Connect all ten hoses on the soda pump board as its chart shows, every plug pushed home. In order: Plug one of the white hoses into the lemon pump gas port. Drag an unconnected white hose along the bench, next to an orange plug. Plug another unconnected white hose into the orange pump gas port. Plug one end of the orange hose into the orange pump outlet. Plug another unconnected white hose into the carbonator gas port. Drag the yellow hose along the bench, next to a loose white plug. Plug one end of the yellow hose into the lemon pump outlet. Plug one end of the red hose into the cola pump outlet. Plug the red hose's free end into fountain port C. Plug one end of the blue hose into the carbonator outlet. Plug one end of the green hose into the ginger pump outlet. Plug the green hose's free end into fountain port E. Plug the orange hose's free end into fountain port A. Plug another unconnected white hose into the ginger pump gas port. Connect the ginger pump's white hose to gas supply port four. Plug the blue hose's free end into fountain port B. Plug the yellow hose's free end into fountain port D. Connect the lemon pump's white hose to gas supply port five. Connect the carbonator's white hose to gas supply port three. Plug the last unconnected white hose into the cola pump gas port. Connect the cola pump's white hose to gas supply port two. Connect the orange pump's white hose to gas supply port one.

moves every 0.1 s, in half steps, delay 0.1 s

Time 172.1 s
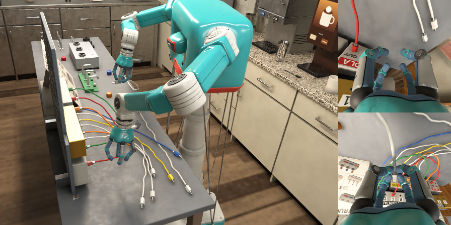C532 R451666590481597486488483402013t500489622i511500622m500515623r484500623e456618670 L465685469488597479596517521037t500525623i526500623m500475623r474500623e518598435

L504498498 B495503553
B495504561
B494505570
R502498498 B493507577
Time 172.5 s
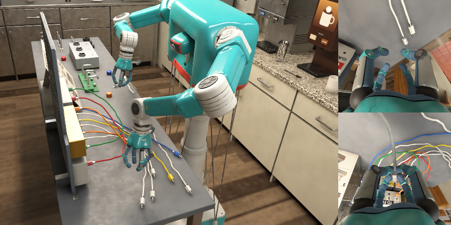C532 R452666578483597483502483401013t500489622i511500622m500515623r484500623e445618658 L483684460491597478592517535037t500525623i526500623m500475623r474500623e540598435

B493509581
L502498500 B493512585
B493514585
L502498500 B493516585
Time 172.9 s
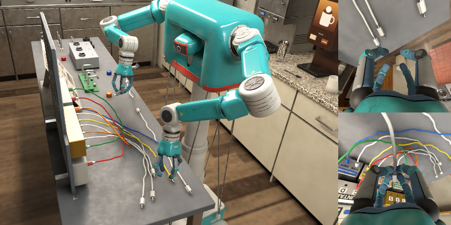C532 R455666561487597480523483404013t500489622i511500622m500515623r484500623e432618637 L511685452496597476583517553037t500525623i526500623m500475623r474500623e571597439

R502496500 B493518581
B494521576
B496523572
B498524565
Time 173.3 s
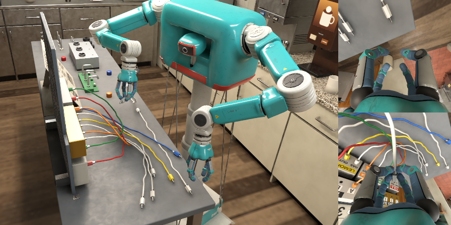C532 R462666546491597478541483410013t500489622i511500622m500515623r484500623e424618616 L538685451500597476571517569037t500525623i526500623m500475623r474500623e600597450

L500498498 B500526553
B501528536
R498498502 L496498500 B502529520
hold
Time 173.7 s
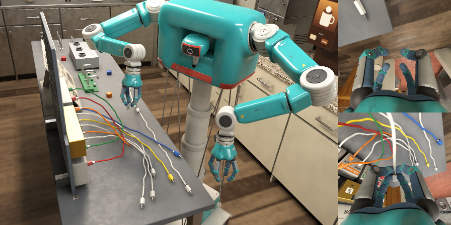C532 R468666535495597477554483417013t500489622i511500622m500515623r484500623e421618600 L557685452504597476560517578037t500525623i526500623m500475623r474500623e618597460

hold
hold
R502498500 B500500500
R496500492500506500500
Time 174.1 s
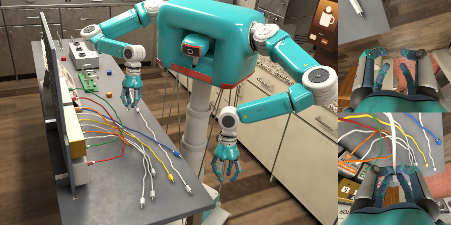C532 R468666534495597477555483418013t500489622i511500622m500515623r484500623e420618597 L559685452504597476559517579037t500525623i526500623m500475623r474500623e620598461

R494502482500512500500
R482508470500522500500 L498498500
R476514460500528500500 L494498498
R473516452500534500500
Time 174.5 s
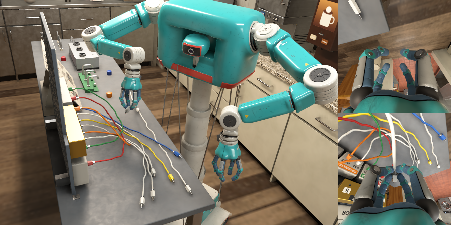C532 R467667530493597477548483414013t500489622i511500622m500515623r484500623e421619595 L559685452505597476559517579037t500525623i526500623m500475623r474500623e620598462

R473514448500536502500 L502496504
R473516446500536502500 L506498504
R471520446498536500500
R471524448498536500500 L502498500
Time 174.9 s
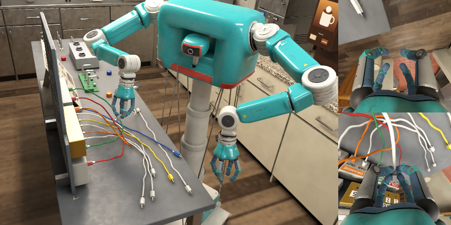C532 R460671519487597480523484404013t500489622i511500622m500515623r484500623e425621589 L558685452504597476559517579037t500525623i526500623m500475623r474500623e619598461

R471528454500536500500
R472534462500536502500
R472540468500536502500
R472548474498536500500
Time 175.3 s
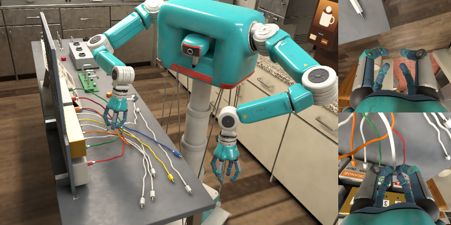C532 R453678509482597484496484401013t500489622i511500622m500515623r484500623e431624582 L558685452504597476559517579037t500525623i526500623m500475623r474500623e620598461

R470554476498534500500
R468558480500530502500
R470558482500522502500
R474554486498512500500
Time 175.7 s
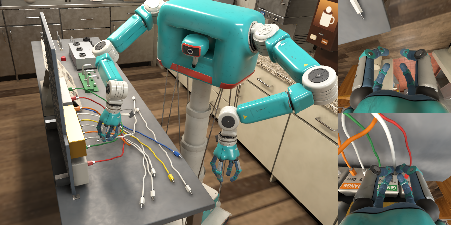C532 R446690503478597489472483406013t500489622i511500622m500515623r484500623e438629578 L558685452504597476559517579037t500525623i526500623m500475623r474500623e620598461

R478548490
R482538494500502500500
R488528496
R496512496
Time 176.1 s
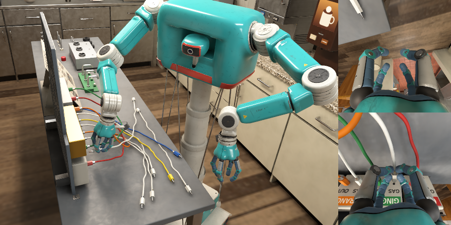C532 R440701501478597491466483407013t500489622i511500622m500515623r484500623e443632575 L558685452504597476559517579037t500525623i526500623m500475623r474500623e620598461

R498502500
hold
hold
hold
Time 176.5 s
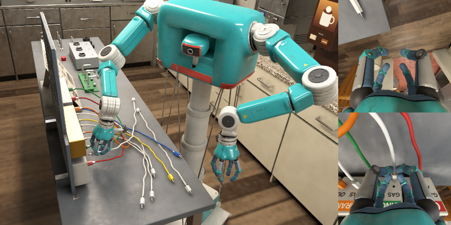C532 R440704500478597491466483408013t500489622i511500622m500515623r484500623e444632574 L558685452504597476559517579037t500525623i526500623m500475623r474500623e620598461

R490494498500498500500
R478492496502498498500
R478492494
R486494494
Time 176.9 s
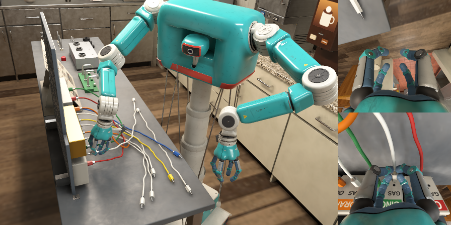C532 R437703500479597491467484407013t500489622i511500622m500515623r484500623e444631574 L558685452504597476559517579037t500525623i526500623m500475623r474500623e620598461

R492496496
R492496498
R492496498
R492498496
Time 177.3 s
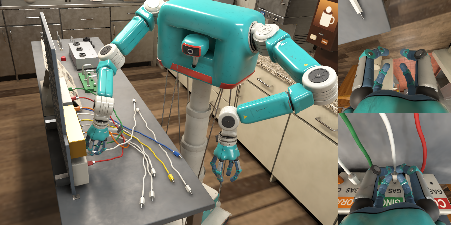C532 R434703498479597491467484407013t500489622i511500622m500515623r484500623e444630573 L558685452504597476559517579037t500525623i526500623m500475623r474500623e620598461

R492498498
R490498498
hold
hold
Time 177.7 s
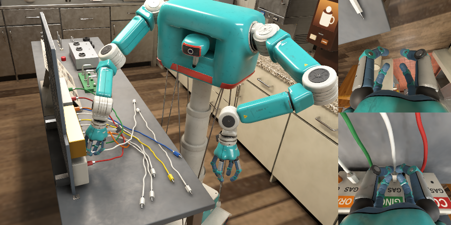C532 R433703498479597491467485407013t500489622i511500622m500515623r484500623e445630572 L559685452504597476559517579037t500525623i526500623m500475623r474500623e620598461

hold
R488496496
R482496494
R480498492
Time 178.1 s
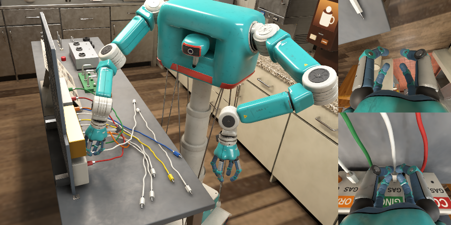C532 R433703498479597491467485407013t500489622i511500622m500515623r484500623e445630572 L559685452504597476559517579037t500525623i526500623m500475623r474500623e620598461

R480496492
R480494492
R480494494
R480496494
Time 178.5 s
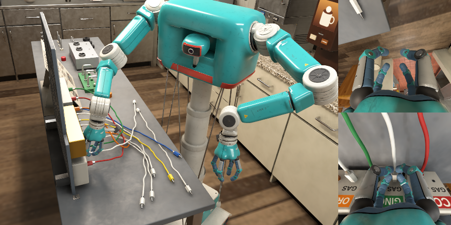C532 R432703497480598492466485407013t500489622i511500622m500515623r484500623e446629570 L559685452504597476559517579037t500525623i526500623m500475623r474500623e620598461

hold
hold
hold
R488496496
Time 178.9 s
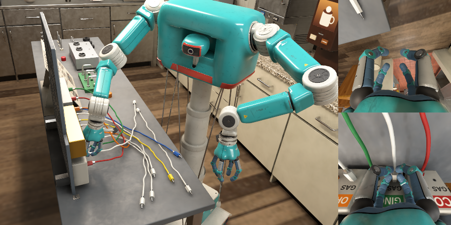C532 R431703497480598492466485407013t500489622i511500622m500515623r484500623e446629570 L559685452504597476559517579037t500525623i526500623m500475623r474500623e620598461

hold
hold
R494496500 L494498506500506500500
R498496502t500518488i474500480m500470478r530500478 L490498512500512500500
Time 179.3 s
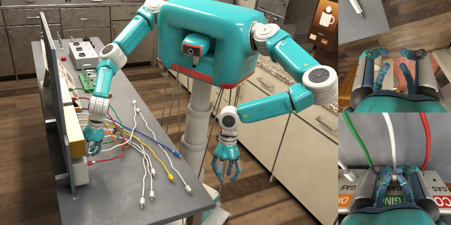C532 R431703497480598492466485407013t500489622i511500622m500515623r484500623e446629570 L559685452504597476559517579037t500525623i526500623m500475623r474500623e620598461

R500496502t500503496i492500493m500488492r512500492 L482496520500520500500
Rt500489501i510500500m500506499r494500499 L478496526500526500500
Rt500486501i514500501m500510500r490500500 L474496532500530500500
R502494502t500485502i515500502m500511501r490500501 L472496536500534500500
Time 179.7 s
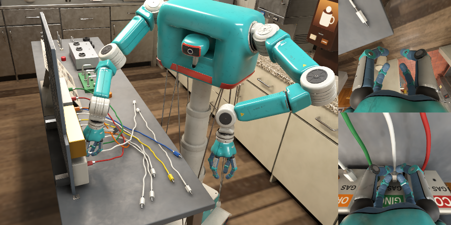C532 R431703497479597491466484407017t500486621i513500621m500516622r483500622e445629571 L555684456501597476569517570037t500525623i526500623m500475623r474500623e618598461

R506480506t500493501i509500502r490500501 L470494536500536500500
R514462510t500499501i503500501m500503501r492500501e472490516 L470494536500536500500
R526444520r497500500e462486522 L470496536500534502500
R532428532t500501500i499500500m500499500r502500500 L470496536502534502500
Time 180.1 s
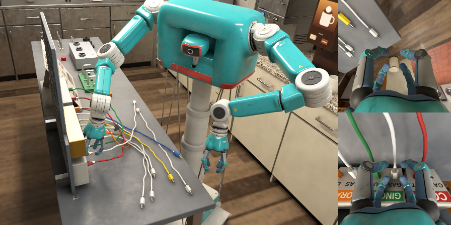C532 R432699498479597491467484407039t500474623i526500623m500526623r473500623e442628573 L549684463495597476585517550037t500525623i526500623m500475623r474500623e614599460

R523422552 L470494538502536500500
R509422568500498500500 L470494538500536500500
R501424578 L470496536500536500500
R499426582 L470496536500536500500e470500496
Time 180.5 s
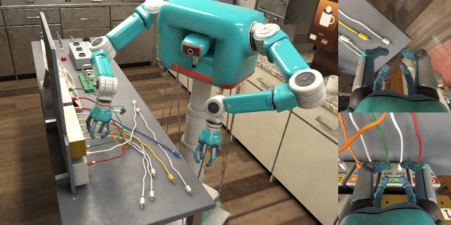C532 R437683508478597490467484407038t500475623i526500623m500526623r474500623e431625583 L542683471488597479595517525037t500525623i526500623m500475623r474500623e609600459

R501432588 L470496536500536500500e466498496
R501444594500498500500 L470494536500534500500e472500496
R499460602 L470494536500534500500e470502498
R499474606 L470496536500536502500e468498498
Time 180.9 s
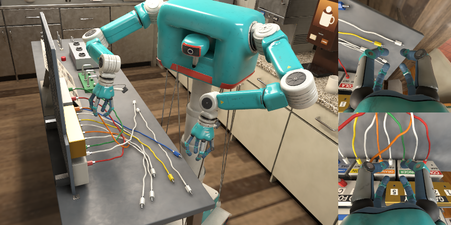C532 R437669526478597490469483407038t500475623i526500623m500526623r474500623e421621599 L535683479483597483599517499037t500525623i526500623m500475623r474500623e602600458

R499488608 L470496536500536502500e466500500
R499498608500498500500 L470496536500536500500
R499504608 L470494534500534500500
R499504606e491466602 L470494534500534500500
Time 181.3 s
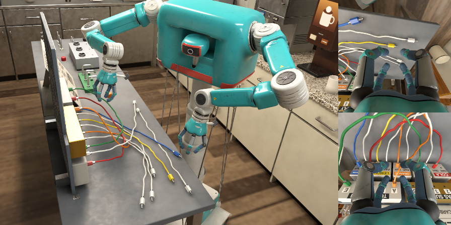C532 R437666549478597489470483406038t500475623i526500623m500526623r474500623e416618620 L528683487479597488595517472037t500525623i526500623m500475623r474500623e595600458

R501504600502498500500e495460598 L470496536502536500500
R501504588 L472496534502534500500
R501502566 L478496528500528500500
R499500544500500500500 L482496522500522500500
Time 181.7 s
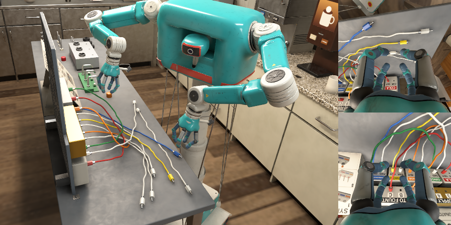C532 R437668571478597489471483406038t500475623i526500623m500526623r474500623e415611641 L522682495477597494584517449037t500525623i526500623m500475623r474500623e588600459

R500498522 L486496516500516502500
L492496510500510502500
L496496506
hold
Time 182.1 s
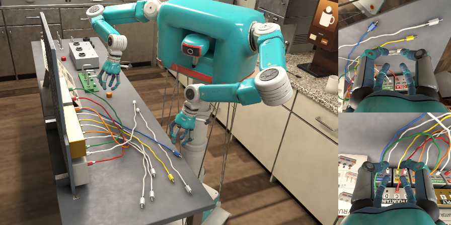C532 R437668577478597489471483406038t500475623i526500623m500526623r474500623e416607647 L519682498476597497577518439037t500525623i526500623m500475623r474500623e584600460

hold
hold
R500492502 L502494500e506508502
R500480502e506496506 L502480502e518514504
